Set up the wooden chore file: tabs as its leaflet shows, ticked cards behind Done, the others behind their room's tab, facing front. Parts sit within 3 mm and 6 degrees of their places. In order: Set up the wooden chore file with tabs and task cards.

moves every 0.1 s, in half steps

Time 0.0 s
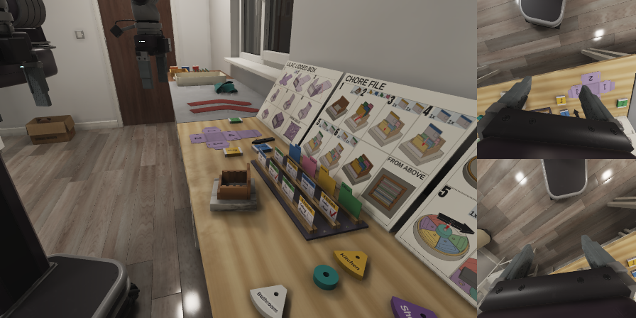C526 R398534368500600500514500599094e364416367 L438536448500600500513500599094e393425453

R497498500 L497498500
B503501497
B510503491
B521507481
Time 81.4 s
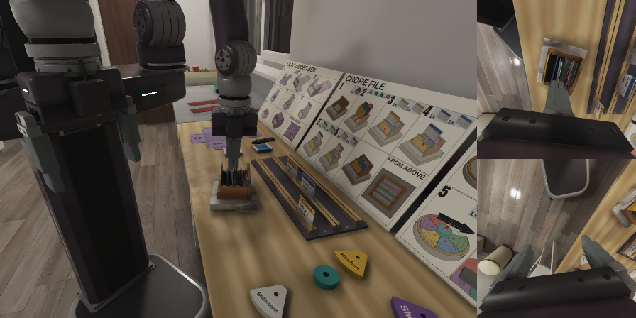C526 R449544330500600500562500579094e421425346 L495572385497600500600503508000e480449403

L498510501
L498504501
hold
hold
hold
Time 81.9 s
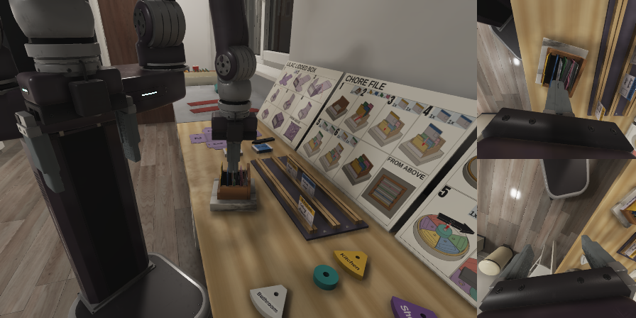C526 R449544330500600500562500579094e421425346 L495574385497600500600503507000e480450402

hold
L498500501500502500513
hold
L498498501500500500500
hold
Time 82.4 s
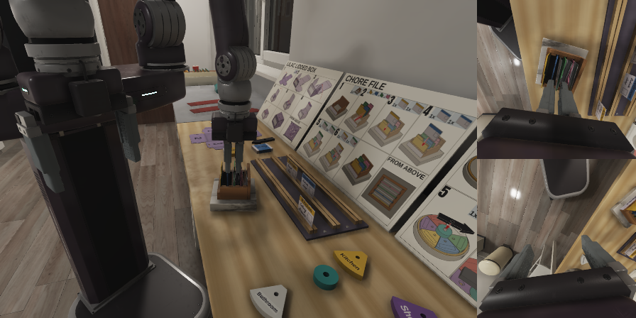C526 R449544330500600500562500579094e421425346 L495574385497600500600503507013e480450402

L497494500
L497488500
L507480502
L521478503500496500500
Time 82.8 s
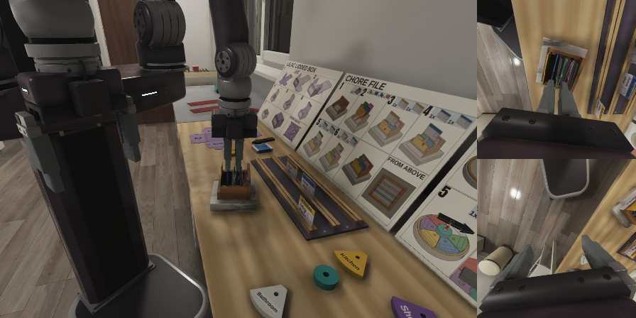C526 R449544330500600500562500579094e421425346 L495572385497600500600503507013e480449403

L547482502500494500500
L576488503500492497500
L598492503500490497500
L608496503500488497500
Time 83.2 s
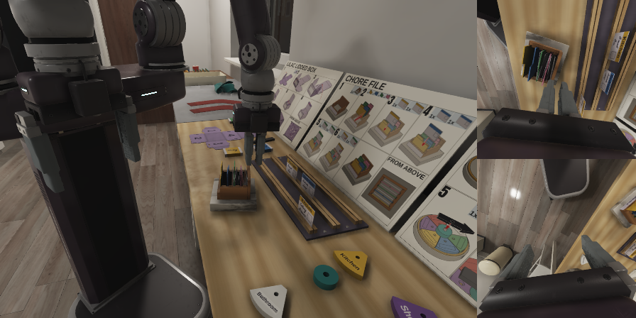C526 R449544330500600500562500579094e421425346 L510569386497600499599503513013e486449406

L609500504500486497500
L606504504502488496500
L598512503502488496500
L584520502502490496500
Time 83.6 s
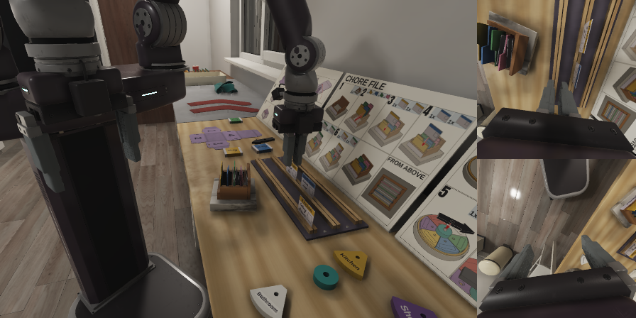C526 R449544330500600500562500579094e421425346 L532570386498600500598502521013e497456407

L565526502500492497500
L544530502500494497500
L527532501500494497500
L513528500
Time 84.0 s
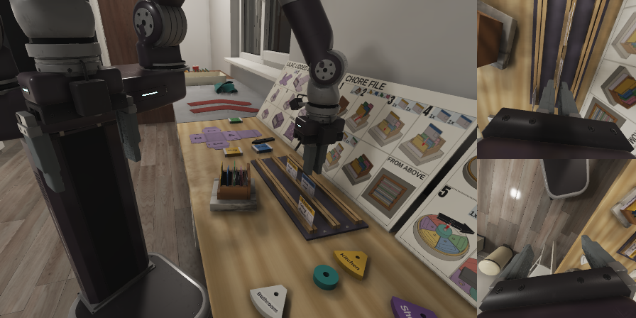C526 R450544330500600500562500579094e421425346 L542577387499600500596501526013e504464407

L504520499
L500512500500498497500
L498506501
L498502501
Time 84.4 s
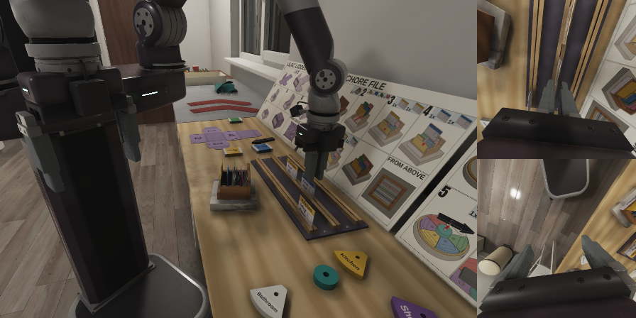C526 R449544330500600500562500579094e421425346 L543580387500600500596500528013e505467406

L498500501
hold
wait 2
L497508500
L497518500
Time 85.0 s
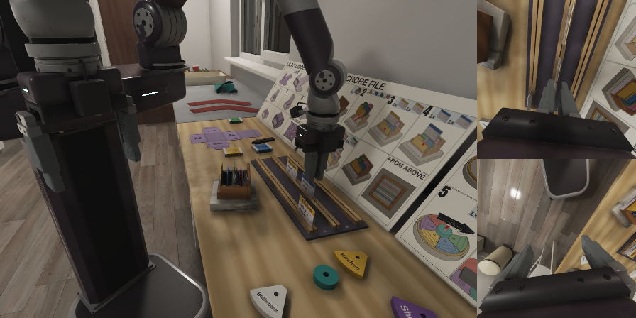C526 R449544330500600500562500579094e421425346 L543581387500600500596500528013e506467406

L499518498
L499510498
L497504500
hold
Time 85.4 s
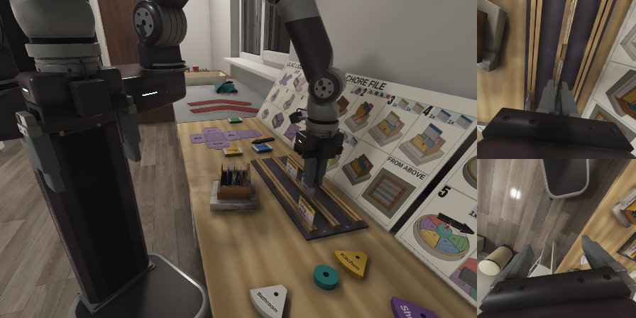C526 R450544330500600500562500579094e421425346 L543584386500600500596500528013e506470405

L498498501
L498498501500500500487
hold
hold
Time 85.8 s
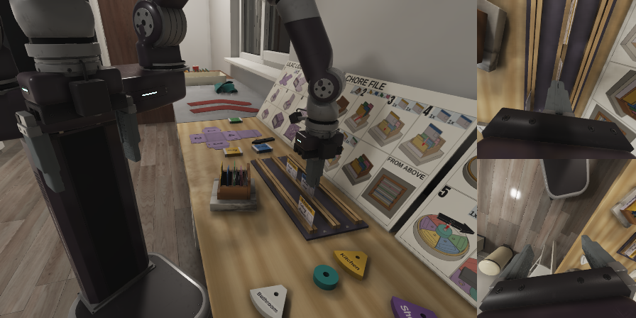C526 R449544330500600500562500579094e421425346 L543584386500600500596500528000e506470405

hold
L500496500
L500492500
L500484500499500498500
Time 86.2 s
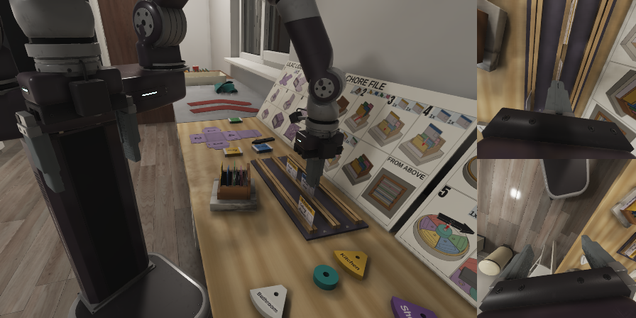C526 R449544330500600500562500579094e421425346 L543584386500600500596500528000e506469405

L498470501
L498456501
L496440501500504500500
L484428500500506500500
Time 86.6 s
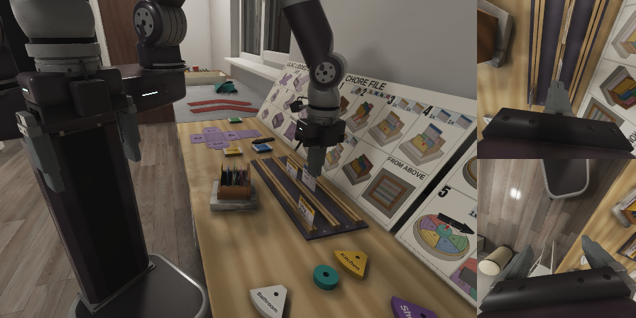C526 R450544330500600500562500579094e421425346 L543575386500600500596500527000e504463407

L460420500500508500500
L435422501502510499500
L409442499502512499500
L392468497502512499500
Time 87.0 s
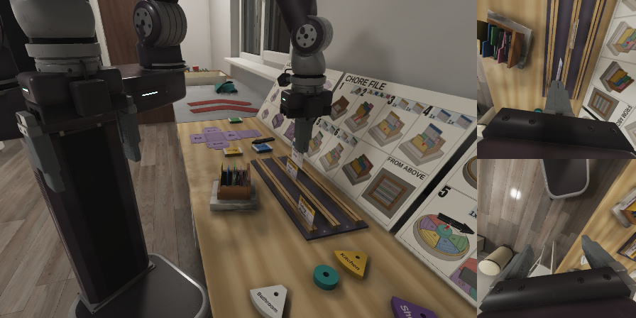C526 R449544330500600500562500579094e421425346 L531561386502600500598498520000e492448409

L385488498501512502500
L387496500501510502500
L395500500501510502500
L408502500500510500500
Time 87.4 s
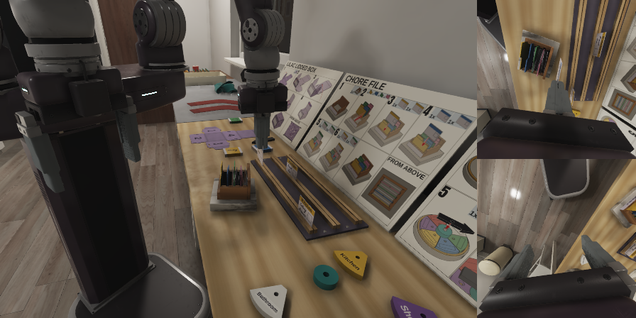C526 R449544330500600500562500579094e421425346 L509559386504600500599496513000e479442409

L423502500498508501500
L438504501500506503500
L456504501
L467506502501502502500
